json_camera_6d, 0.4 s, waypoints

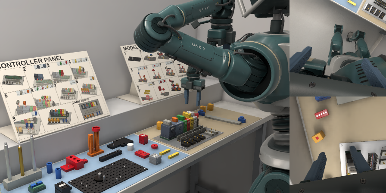R 237 30 1749, 0 96 27, 81 16 -56, 52. L 244 -102 1157, 0 96 28, 53 -24 81, 110. Base. Camera 1416, 0 -96 -28
{"right": {"position": [0.237, 0.030, 1.749], "rotation": [0.580, -0.222, 0.783, 0.814, 0.157, -0.559], "gripper": 0.052}, "left": {"position": [0.244, -0.102, 1.157], "rotation": [-0.845, -0.145, 0.514, 0.534, -0.235, 0.812], "gripper": 0.110}, "base": [0.000, 0.000, 0.000]}

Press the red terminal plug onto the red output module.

{"right": {"position": [0.264, 0.043, 1.834], "rotation": [0.475, -0.240, 0.846, 0.880, 0.129, -0.457], "gripper": 0.052}, "left": {"position": [0.243, -0.102, 1.157], "rotation": [-0.845, -0.145, 0.514, 0.534, -0.235, 0.812], "gripper": 0.110}, "base": [0.000, 0.000, 0.000]}
